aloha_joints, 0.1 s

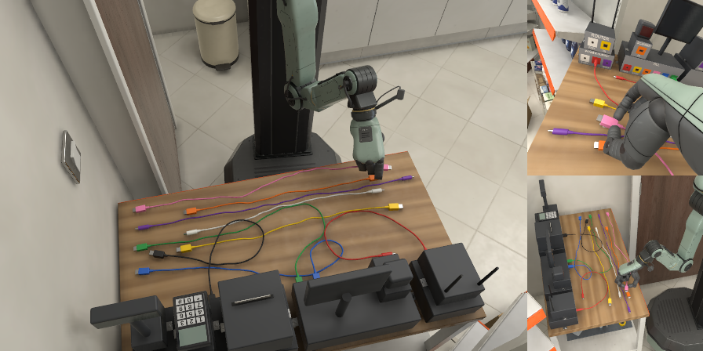R joints -27 3 140 -12 -103 39, 484 194 70, 8 30 -95, 97 -23 1, 4, tips 22 40 128, 24 71 131, 8 54 76, -14 51 67. Torso joints 573. Base. Camera 1149 -178 1108, -55 4 -84, 9 100 -2
[-0.474, 0.048, 2.444, -0.209, -1.798, 0.689, 0.03, 0.022, 0.040, 0.128, 0.024, 0.071, 0.131, 0.008, 0.054, 0.076, -0.014, 0.051, 0.067, 0.573, 0.000, 0.000, 0.000]

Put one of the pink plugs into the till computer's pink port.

[-0.445, 0.088, 2.410, -0.297, -1.814, 0.762, 0.00, 0.024, 0.053, 0.122, 0.027, 0.057, 0.123, 0.008, 0.053, 0.076, -0.014, 0.051, 0.067, 0.573, 0.000, 0.000, 0.000]
